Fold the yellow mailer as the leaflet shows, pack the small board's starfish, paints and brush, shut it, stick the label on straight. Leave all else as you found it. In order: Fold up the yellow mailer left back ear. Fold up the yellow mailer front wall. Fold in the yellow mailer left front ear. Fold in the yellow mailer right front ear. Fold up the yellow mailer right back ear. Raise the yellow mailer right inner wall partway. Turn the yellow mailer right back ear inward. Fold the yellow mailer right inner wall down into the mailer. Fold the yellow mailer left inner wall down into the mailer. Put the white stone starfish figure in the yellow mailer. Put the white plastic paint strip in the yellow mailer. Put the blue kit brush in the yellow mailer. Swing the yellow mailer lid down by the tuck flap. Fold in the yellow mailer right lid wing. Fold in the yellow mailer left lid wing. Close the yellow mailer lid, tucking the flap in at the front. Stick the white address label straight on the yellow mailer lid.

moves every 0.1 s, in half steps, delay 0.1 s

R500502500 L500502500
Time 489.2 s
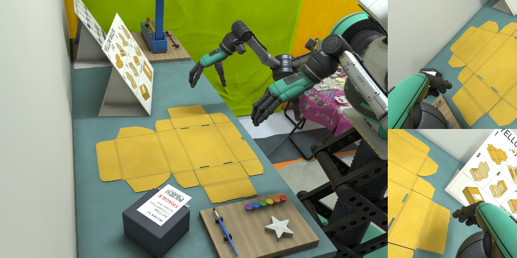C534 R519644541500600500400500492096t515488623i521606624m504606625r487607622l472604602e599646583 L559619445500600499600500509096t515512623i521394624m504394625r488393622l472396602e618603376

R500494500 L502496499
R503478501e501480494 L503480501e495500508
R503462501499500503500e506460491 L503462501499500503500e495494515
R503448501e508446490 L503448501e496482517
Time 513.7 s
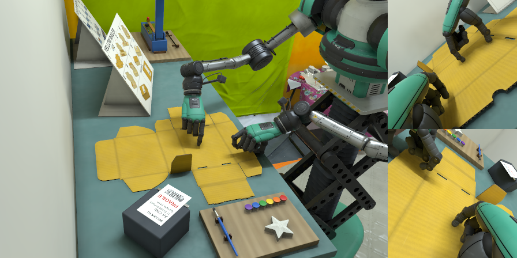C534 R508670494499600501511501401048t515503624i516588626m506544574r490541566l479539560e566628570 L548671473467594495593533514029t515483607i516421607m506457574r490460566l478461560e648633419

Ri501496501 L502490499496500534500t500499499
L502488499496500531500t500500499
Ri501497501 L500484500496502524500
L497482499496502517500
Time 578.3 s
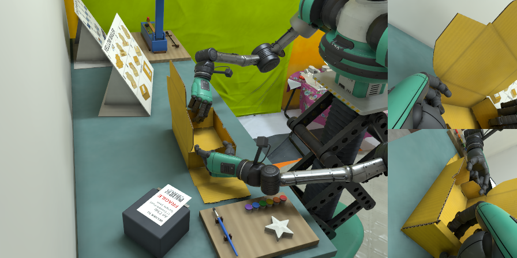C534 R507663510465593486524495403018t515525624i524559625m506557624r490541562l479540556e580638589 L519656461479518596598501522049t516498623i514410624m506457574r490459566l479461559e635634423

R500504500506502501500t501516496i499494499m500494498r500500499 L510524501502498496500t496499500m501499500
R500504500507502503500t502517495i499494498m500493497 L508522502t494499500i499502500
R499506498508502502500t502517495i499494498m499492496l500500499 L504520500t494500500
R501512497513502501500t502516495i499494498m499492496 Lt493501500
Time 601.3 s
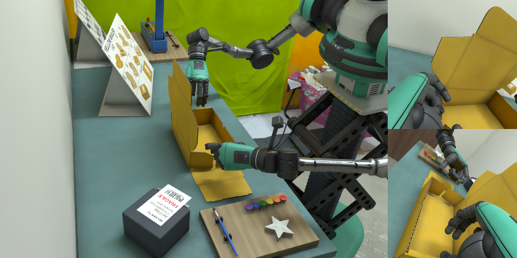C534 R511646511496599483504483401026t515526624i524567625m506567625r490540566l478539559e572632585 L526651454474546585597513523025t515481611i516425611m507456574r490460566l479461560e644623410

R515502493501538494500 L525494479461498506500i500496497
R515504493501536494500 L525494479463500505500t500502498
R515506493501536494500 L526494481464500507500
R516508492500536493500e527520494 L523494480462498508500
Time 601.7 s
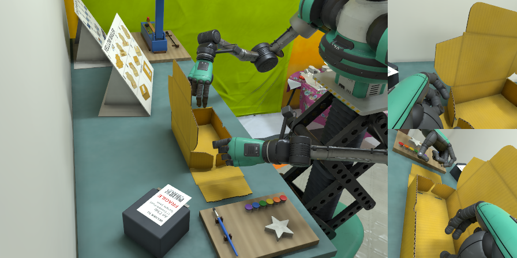C534 R513646510496599485476485404026t515526624i524567625m506567625r490540566l478539559e578637587 L530650449470567568595523519030t516484607i516422608m506456574r490460566l479461560e648611402

R519508493500536493500 L522498483461498506500
R517508494501538494500 L522500486463498505500
R516508492503538493500 L522506486463498505500
R516506492503536493500 L520510487461498506500
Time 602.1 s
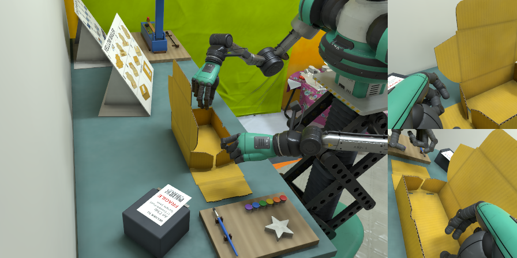C534 R517647508497599486450487414026t515526624i524567625m506567625r490540566l478539559e584641586 L535649444466581547594532513030t516484607i516421608m506456574r490460566l479461560e652603399

R518508491501536494500 L517516489461498506500
R516508492501536494500 L516520492461498506500
R516508492501538494500 L516524495461498506500
R517508494503538493500 L514528496461498506500
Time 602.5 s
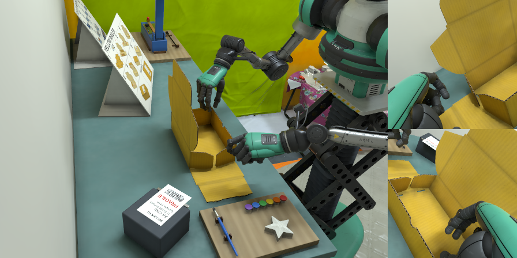C534 R520648507498599488429490431026t515526624i524567625m506567625r490540566l478539559e588644584 L539652441461590522592539505030t516484607i516421608m506456574r490460566l479461560e657605400

R519508493502536492500 L512530497462498508500
R516508492502536492500e509504480 L513534499462498508500
R516506492501536494500e498500489 L512544497466498506500
R516506492501536494500e497500488 L511554495470496505500
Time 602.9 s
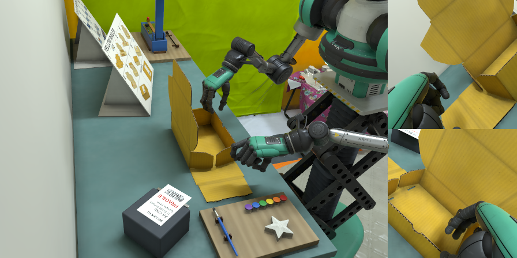C534 R524649505500599489412495453026t515526624i524567625m506567625r490540566l478539559e592646579 L541659440457590497590543495030t516484607i516421608m506456574r490460566l479461560e659610402

R513508494501530494500e499500487 L507562493482496502500
R510504493502522496500e495498489 L503558493494496502500
R506504498502512499500e492496495 L500538496
hold
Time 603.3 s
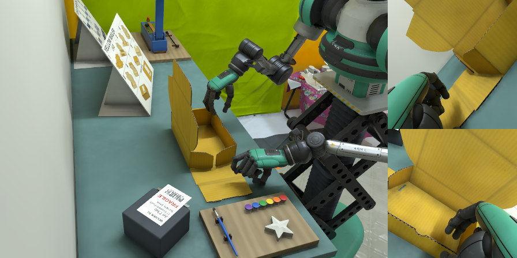C534 R526650504501599489404498471026t515526624i524567625m506567625r490540566l478539559e592646577 L542670438455588486589544493030t516484607i516421608m506456574r490460566l479461560e661618407

L500504500
hold
Lt500501500
hold
hold
R502502499
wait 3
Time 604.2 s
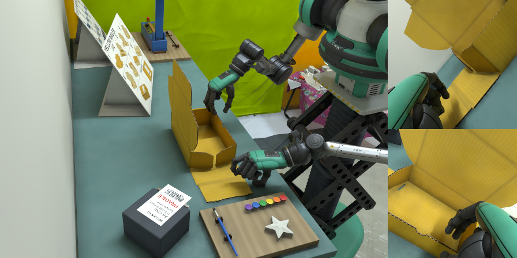C534 R527650504501599489404498472026t515526624i524567625m506567625r490540566l478539559e591646578 L542671438456588486590544493031t516484607i516421608m506456574r490460566l479461560e661619408

R496526500501500494500 L499484498511494495500
R493548500503500491500t500502500i500498500m500497500 L497464499523492488500
R494554499t500504500i500496500m500495500 L488462503530490483500
R498544497i500496500 L479474509530490483500
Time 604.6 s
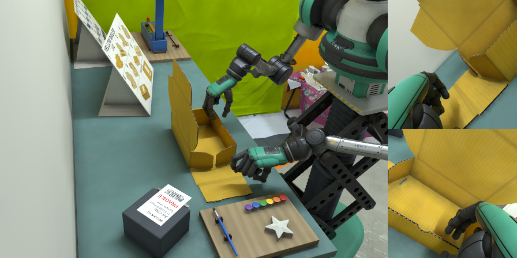C534 R526656504505599491404502471024t515527624i524566625m506565625r490540566l478539559e592646577 L542666438461592494592539501031t516485607i516421608m506456574r490460566l479461560e660616406

R502528499t500504500i500496500m500495500 L468490513530490483500
Rt500504500i500496500m500495500 L459500517530492483500
Ri500496500m500495500 L454506520530492483500
Rt500504500i500495500m500495500 L453508519530492483500
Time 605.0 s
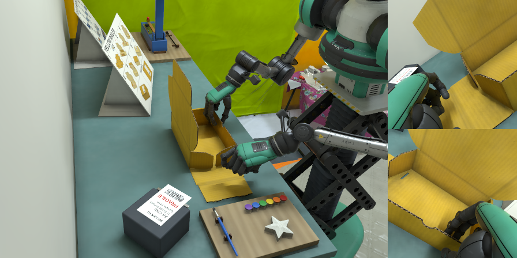C534 R526661503505599491404502472013t515532624i524561625m506559625r490540566l478539559e594647578 L535664442473595512596525515031t516485607i516421608m506456574r490460566l479461560e651617405

Rt500504500i500495500m500495500 L454508520530490483500
Rt500504500i500495500m500495500 L454508520528490484500
Rt500504500i500495500m500495500 L454508520528490484500
Rt500504500i500495500 L455506522526492485500
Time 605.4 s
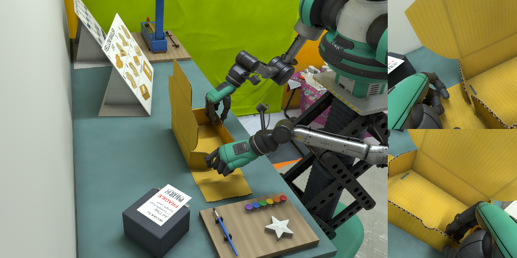C534 R526661503505599491404502472003t515536624i524555625m506554626r490540566l478539559e594647578 L526665447483593531596509525031t516485607i516421608m506456574r490460566l479461560e640621409

Rt500502500m500499499 L465504534518494491500
Rt501509497i498496498m500495497r500500498 L478502547e467508519
Rt502520492i497492496m499490494r500500497l501501498 L485502555
Rt503527487i497489494m499487492 L484500556498500501500
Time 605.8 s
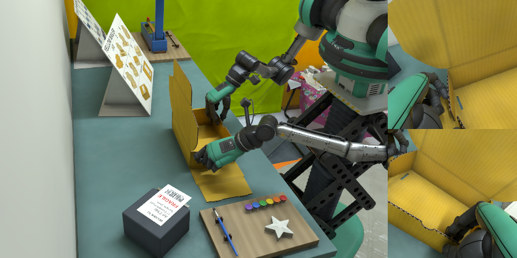C534 R526661503505599491404502472000t515538624i524552625m506552625r490541566l478539559e594647578 L519666455487590541596500529031t516485607i516421608m506456574r490460566l479461560e631624414

R500502500r500500497l501501497 L483502559
Ri497488495m500487493r500500497 L484500553
Rl500500498 L489502535t501500500
Rr500500497l500500498 L498502508
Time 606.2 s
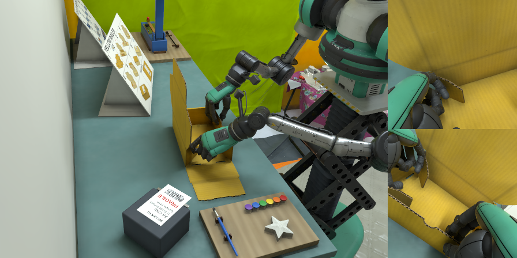C534 R526661504505599491404502472000t515539623i523552625m504551625r490541562l479540556e594647578 L516666466487591540596501529031t515485607i516421608m506456574r490460566l479461560e625627420

L512500466i500501499
Ri498487494r500501497l500501498 L522498434
L525498417
Rr500501497l500501498 L526498419498500501500
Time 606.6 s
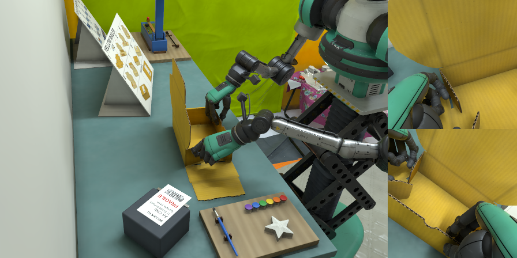C534 R526661503505599491404502471000t515539623i522552625m503551625r490541559l478541554e594647578 L519665458487591540596501529030t516484607i516422607m506456574r490460566l479461560e628626417

L530496443487504506500i500499501
L534494471475510514500
Rt503526488r500501499l500501499 L538494485470512517500
L538494485470512520500
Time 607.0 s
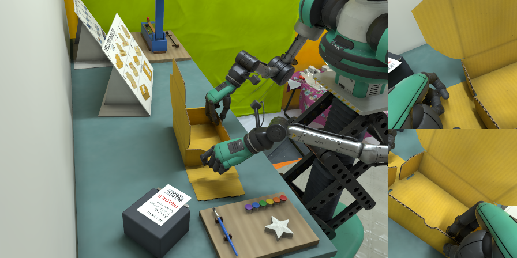C534 R526661503505599491404502471000t515539623i523552625m503550625r490542557l478541552e594647578 L525664447483594530597510524031t516484607i516421608m506456574r490460566l479461560e637621411

L538492485470510520500
L536494486469510518500
L536494486469510518500
L536496486469512518500e543474482
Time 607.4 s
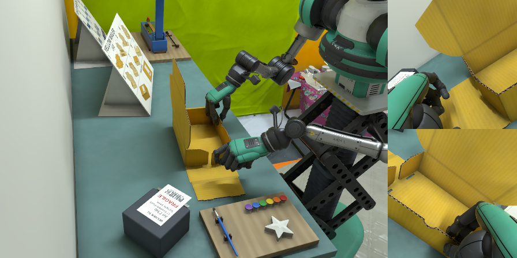C534 R526661503505599491404502471000t514539624i523552625m503550625r490542556l478542551e594647578 L532662443471595510595528512031t516484607i516421608m506456574r490460566l479461560e647619407

L536496486470512517500
L535500484470510517500
L532514484473508517500
L528530484478506514500
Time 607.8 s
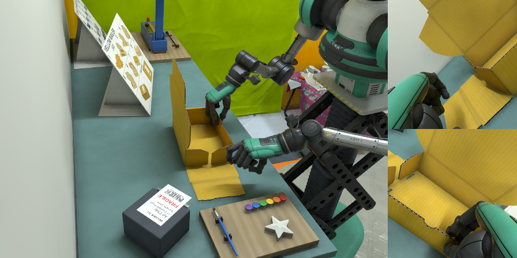C534 R526661503505599491404502471000t514539623i523552625m503550625r490542556l478542551e594647578 L539661439459591492591541497031t516484607i516421608m506456574r490460566l479461560e655614404

L516544487487502509500
L505550490495498503500
Rt502526488r500501499 L501536494
L499514498500498500500
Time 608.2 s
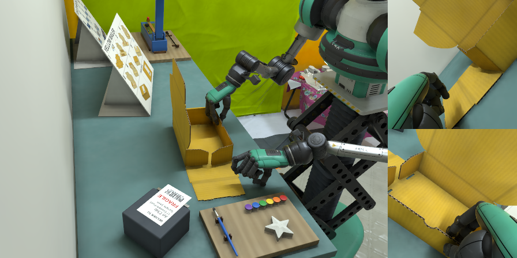C534 R526661503505599491404502472000t514539624i523552625m503550625r490542556l478542551e594647578 L542669436454587485589546493031t516484607i516421608m506456574r490460566l479461560e661617406

hold
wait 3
L500500500
hold
hold
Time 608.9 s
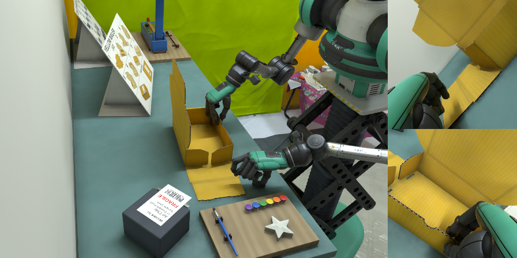C534 R526661503505599491404502472000t514539623i523552625m503550625r490543556l478542551e594647578 L542670436454587485589546493031t516484607i516421608m506456574r490460566l479461560e661618407

hold
R500484500
R500466500 L500500500
R500456500t501525489m502488494e469488496 L484500498500502500500
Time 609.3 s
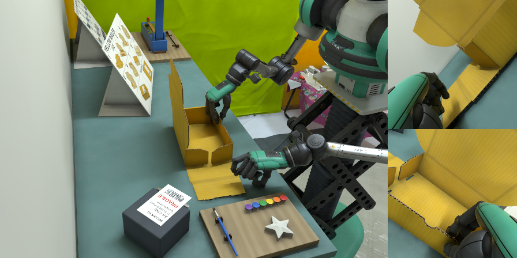C534 R526658503505599491404502471000t514539623i523552625m503550625r490543556l478542551e593647578 L542669436454587485589546493031t516484607i516421608m506456574r490460566l479461560e661618407

R500460500e468486499 L469500496500506500500
R498474501 L461500494500508500500
Ri497486493m503487492 L460500493500508500500
L462500493500506500500
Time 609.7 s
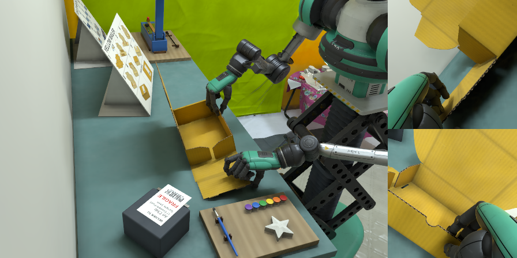C534 R526651503505599491404502472000t514539623i522552625m502550625r490543556l478542551e589644577 L535669435453587486588545489031t516484607i516421608m506456574r490460566l479461560e657619407

R500506500 L465498494500506500500
R500522500m499489494 L479500497
R501540502 L492496498
R503548501 L501468502500502500500
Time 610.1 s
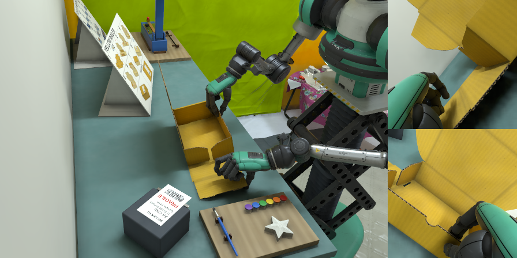C534 R526654503505599491404502472000t514539624i520552625m508550625r490543556l478542551e589645578 L530669434453588488588545486031t516485607i516421608m506456574r490460566l479461560e651619407

R503546501 L500436504500504500500
R500530500t501526488i500488494m497490494 L500424519502510499500
R499514503 L497428535501514497500
L492436550501514497500
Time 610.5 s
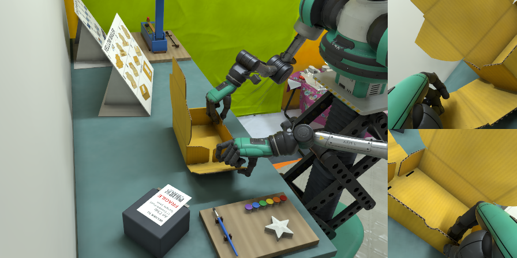C534 R526660503505599491404502471000t514538624i520551624m507550625r490543556l478542551e592646580 L530656437453588490588545482031t516485607i516421608m506456574r490460566l479461560e650613403

R497510502 L489444560501514497500
L487454568501516497500
L487464572501516497500t500499500
Ri500488495m499489494 L486476578502514496500e453504509
